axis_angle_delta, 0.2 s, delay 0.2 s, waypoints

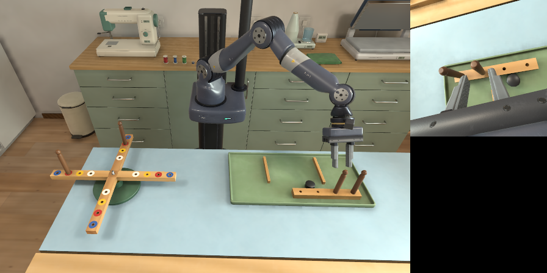R 600 447 139, 56 6 -83, 11 -99 0, 35. Base. Camera 1226 27 766, -77 -4 -64, -4 100 -1

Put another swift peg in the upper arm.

position: 2.0 0.1 -3.0
base: 0.0 0.0 0.0
